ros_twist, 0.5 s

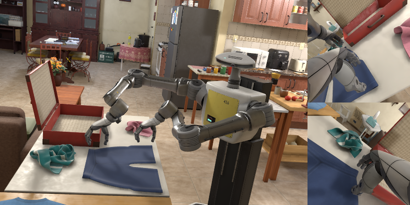R 680 -335 60, 0 0 -100, 88 -48 0, 68, tips 12 9 134, 25 93 136, 6 93 135, -11 93 131. L 402 -277 59, 0 0 -100, -87 49 0, 66, tips 12 -10 134, 25 -92 135, 6 -93 135, -11 -94 131. Base. Camera 1338 996 762, -58 -76 -29, -81 57 11

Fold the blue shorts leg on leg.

right_twist: {linear: {x: -0.004, y: 0.002, z: -0.048}, angular: {x: 0.00, y: 0.00, z: 0.00}}
right_gripper: {position: 0.060}
right_thumb: {thumb_x: 0.002, thumb_y: 0.001, thumb_z: 0.000}
right_index: {index_x: 0.000, index_y: -0.003, index_z: 0.000}
right_middle: {middle_x: 0.000, middle_y: -0.003, middle_z: 0.000}
right_ring: {ring_x: 0.000, ring_y: 0.000, ring_z: 0.000}
left_twist: {linear: {x: 0.004, y: -0.001, z: -0.047}, angular: {x: 0.00, y: 0.00, z: 0.00}}
left_gripper: {position: 0.060}
left_thumb: {thumb_x: 0.002, thumb_y: -0.003, thumb_z: 0.000}
left_index: {index_x: 0.000, index_y: 0.002, index_z: 0.000}
left_middle: {middle_x: 0.000, middle_y: 0.005, middle_z: 0.000}
left_ring: {ring_x: 0.000, ring_y: 0.003, ring_z: 0.000}
cmd_vel: {linear: {x: 0.000, y: 0.000}, angular: {z: 0.000}}
